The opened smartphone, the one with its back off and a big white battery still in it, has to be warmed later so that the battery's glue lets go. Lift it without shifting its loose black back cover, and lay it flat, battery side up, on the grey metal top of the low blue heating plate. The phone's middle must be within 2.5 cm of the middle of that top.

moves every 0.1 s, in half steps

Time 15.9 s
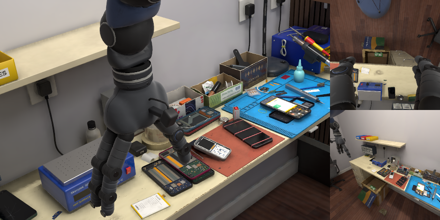C529 R483622410500600500425500434152t500408677i515590678m485590678e577528463

R500498498t500501500i500499500m500499500
R504500507t500509500i500491500m500491500e507494502
R512504522t500512500i500488500m500488500e521478503
R523508542t500511500i500489500m500489500e541456506
R537512563t500509499i500490499m500490499e560440507
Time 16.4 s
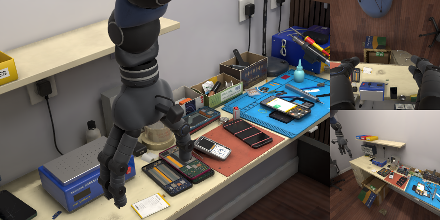C529 R486624417500600500425500434134t500421677i515578679m485578679e582523464

R546514581t500507500i500489500m500489500e572432508
R548514591t500506500i500489500m500489500e570452517
R548514597t500506500i500489500m500489500e565484537
R548518597t500507500i500489500m500489500e560508549
R548520597t500507500i500489500m500489500e560516551
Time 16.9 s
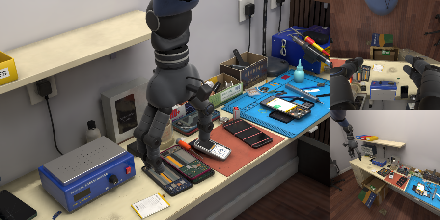C529 R499629443500600499425500434107t500431677i515561678m485561678e600513471

R550516597t500508500i500496500m500496500e559514547
R549516593t500508500i500495500m500495500e556514541
R548516591502502500500t500509500e553516538
R549520593t500500499e553518536
R549518595t500511500i500488500m500488500e553518536
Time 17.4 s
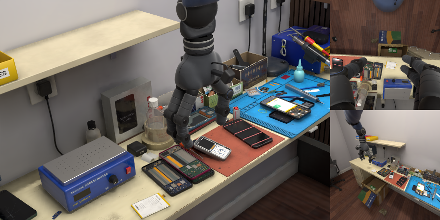C529 R512634468500600499424499435092t500440677i515555678m485555678e616516482

R549518595t500503500i500499500m500499500e552518532
R549516593t500502500i500499500m500499500e552524534
R548514591t500499500i500505500m500505500e549532537
R549516593e548530533
R547518593500502500500e542524526
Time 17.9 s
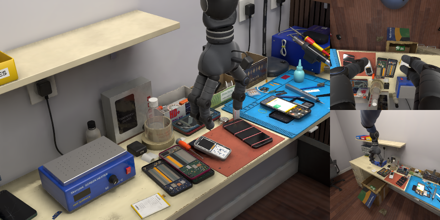C529 R525639494500600499424499435087t500444677i515554678m485554678e630522491

R548518597e540520521
R545518594e536520520
R544520590e532522519
R544522590e527524518
R546524589e525524516
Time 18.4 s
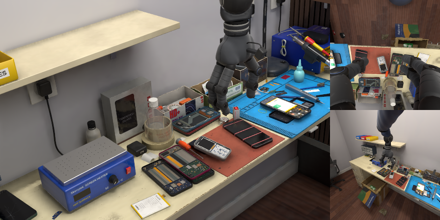C529 R538646522499600498424499435088t500444677i515554678m485554678e641528496

R546526591e521528517
R547530593e519530518
R544532590e521548526
R546530589e522556528
R546530589e514550523
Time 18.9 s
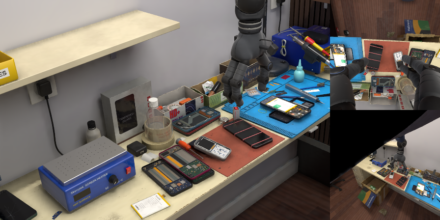C529 R549654544499600498424498435088t500444677i515554678m485554678e646536501

R544530592e504538515
R544530590e497534511
R543534588e497542513
R545536588e499560519
R544538590502502501500
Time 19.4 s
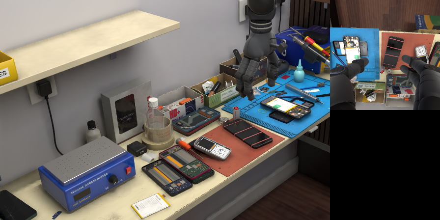C529 R561663569499600498424498435088t500444677i515554678m485554678e647546505

R546544589
R546542589
R547540587e468568512
R547540587e461574510
R544540582
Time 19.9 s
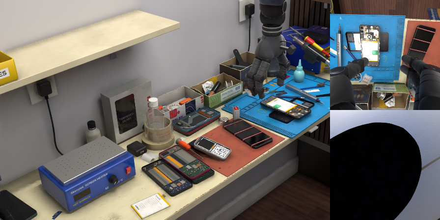C529 R573676593499600498423498436088t500444677i515554678m485554678e642561508

R536536575
R527528555
R515520535
R509508520
hold
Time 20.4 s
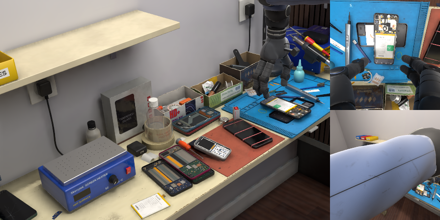C529 R578682605499600499423498436088t500444677i515554678m485554678e632572508

hold
hold
hold
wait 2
R502494491
hold
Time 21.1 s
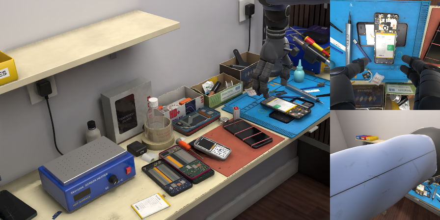C529 R578682605499600499423499436088t500444677i515554678m485554678e633572508

hold
hold
R500516492
R501538489
R503554489500498500500e486558503
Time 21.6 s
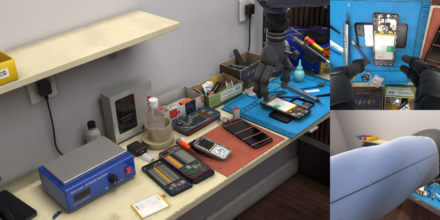C529 R578686604499600499423499436088t500444677i515554678m485554678e634574509

R502554493500498500500e482562503
R502542493
R502526493
R501502496
hold
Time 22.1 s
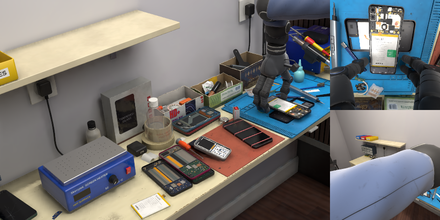C529 R579695603499600499424498435088t500444677i515554678m485554678e634581509

hold
R501500496t500504500i500496500m500496500
Rt500512500i500488500m500488500
hold
Rt500499500i500488500m500488500
